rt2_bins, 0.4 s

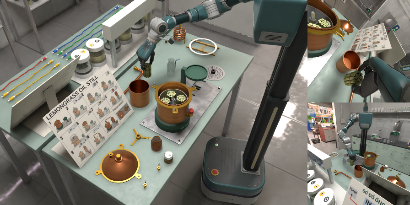R 588 -27 178, 5 -9 -99, 51 86 -5, 26, tips 15 18 124, 15 74 125, 6 45 63, -10 42 56, -22 42 51. Base. Camera 296 1224 1250, 14 -67 -73, -98 -19 -1

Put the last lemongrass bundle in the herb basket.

0 104 159 190 128 128 94 225 128 128 128 128 128 128 128 128 128 128 128 128 128 128 128 128 128 128
